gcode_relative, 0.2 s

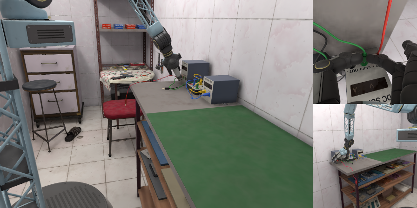R 850 33 895, 53 -1 -85, 41 88 24, 5, tips 0 -16 157, 30 94 177, 0 12 160, -30 94 177. Camera -100 -922 1242, 58 72 -37, 78 -62 2

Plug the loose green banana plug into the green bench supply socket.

G91 G1 X1.2 Y-0.4 Z0.0 A0.0 B0.0 C0.0 S0.0
